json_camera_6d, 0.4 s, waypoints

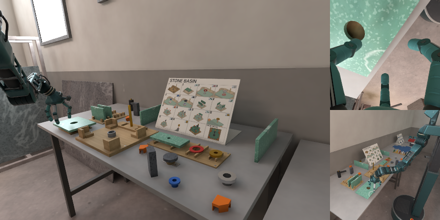R -607 51 1108, 8 96 28, -65 26 -71, 93, tips 0 -55 152, 47 27 152, -47 27 152. Base. Camera 383, -7 -96 -26
{"arm": {"position": [-0.607, 0.051, 1.108], "rotation": [0.753, 0.124, -0.646, -0.654, 0.259, -0.711], "gripper": 0.093, "thumb": [0.000, -0.055, 0.152], "index": [0.047, 0.027, 0.152], "middle": [-0.047, 0.027, 0.152]}, "base": [0.000, 0.000, 0.000]}

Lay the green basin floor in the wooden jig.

{"arm": {"position": [-0.598, 0.096, 1.129], "rotation": [0.747, 0.126, -0.653, -0.660, 0.257, -0.706], "gripper": 0.094, "thumb": [0.000, -0.055, 0.152], "index": [0.048, 0.027, 0.152], "middle": [-0.048, 0.027, 0.152]}, "base": [0.000, 0.000, 0.000]}
